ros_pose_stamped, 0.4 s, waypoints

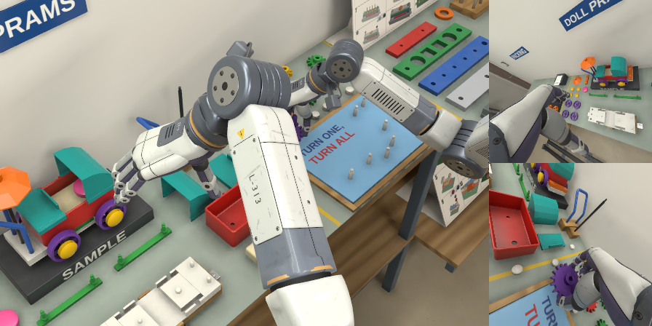R 469 -485 77, 1 -1 -100, 100 -2 1, 43, tips 15 6 125, 15 85 126, 6 44 64, -9 41 57, -21 40 52. L 625 -2 420, 0 0 -100, -100 0 0, 96, tips 15 12 123, 21 -106 124, 4 -106 125, -13 -107 122, -28 -104 102. Base. Camera 484 548 1074, 5 -68 -73, -100 -9 1
right_pose: {position: {x: 0.4689, y: -0.4851, z: 0.0775}, orientation: {x: 0.714, y: 0.701, z: 0.001, w: 0.004}}
right_gripper: {position: 0.0434}
right_thumb: {thumb_x: 0.0151, thumb_y: 0.0062, thumb_z: 0.1246}
right_index: {index_x: 0.0150, index_y: 0.0853, index_z: 0.1256}
right_middle: {middle_x: 0.0063, middle_y: 0.0439, middle_z: 0.0643}
right_ring: {ring_x: -0.0094, ring_y: 0.0409, ring_z: 0.0571}
right_little: {little_x: -0.0211, little_y: 0.0395, little_z: 0.0523}
left_pose: {position: {x: 0.6248, y: -0.0022, z: 0.4197}, orientation: {x: 0.707, y: -0.707, z: 0.000, w: 0.001}}
left_gripper: {position: 0.0960}
left_thumb: {thumb_x: 0.0151, thumb_y: 0.0120, thumb_z: 0.1231}
left_index: {index_x: 0.0211, index_y: -0.1057, index_z: 0.1242}
left_middle: {middle_x: 0.0040, middle_y: -0.1062, middle_z: 0.1253}
left_ring: {ring_x: -0.0125, ring_y: -0.1069, ring_z: 0.1216}
left_little: {little_x: -0.0281, little_y: -0.1044, little_z: 0.1022}
base: {forward: 0.0000, left: 0.0000, turn_left: 0.000}

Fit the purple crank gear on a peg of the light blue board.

right_pose: {position: {x: 0.3719, y: -0.4515, z: 0.0752}, orientation: {x: 0.713, y: 0.701, z: 0.001, w: 0.000}}
right_gripper: {position: 0.0285}
right_thumb: {thumb_x: 0.0158, thumb_y: 0.0171, thumb_z: 0.1241}
right_index: {index_x: 0.0158, index_y: 0.0741, index_z: 0.1255}
right_middle: {middle_x: 0.0063, middle_y: 0.0449, middle_z: 0.0630}
right_ring: {ring_x: -0.0100, ring_y: 0.0435, ring_z: 0.0556}
right_little: {little_x: -0.0214, little_y: 0.0412, little_z: 0.0507}
left_pose: {position: {x: 0.6248, y: -0.0020, z: 0.4197}, orientation: {x: 0.707, y: -0.707, z: 0.000, w: 0.000}}
